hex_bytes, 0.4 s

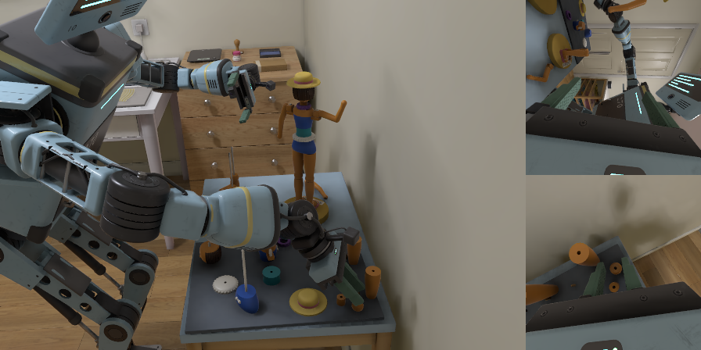R 160 688 721, 59 79 -14, -24 0 -97, 30. L -100 499 1342, -15 6 -99, -22 -97 -3, 110. Base. Camera 741, -2 49 87, 100 5 0

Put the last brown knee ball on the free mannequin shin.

79F7FE880800800800AC1800800800800800800000800800800
